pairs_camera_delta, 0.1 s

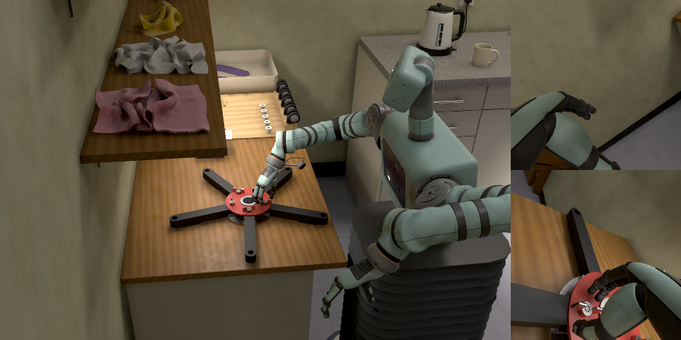R 35 97 1826, -1 84 54, -74 36 -57, 36, tips 13 15 104, 20 64 106, 5 64 105. L 185 267 1093, 0 84 53, 96 -16 24, 81, tips 13 10 103, 18 -89 104, 3 -90 105. Base. Camera 1123, 0 -84 -54

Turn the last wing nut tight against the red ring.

R: position x=+0 y=-6 z=-4 grip=-4 thumb thumb_x=+0 thumb_y=+3 thumb_z=+0 index index_x=+0 index_y=-4 index_z=-1 middle middle_x=+0 middle_y=-2 middle_z=+0 | L: position x=+0 y=+0 z=+0 thumb thumb_x=+0 thumb_y=+0 thumb_z=+0 index index_x=+0 index_y=+0 index_z=+0 middle middle_x=+0 middle_y=+0 middle_z=+0 | base forward=+0 left=+0 turn_left=+0.0
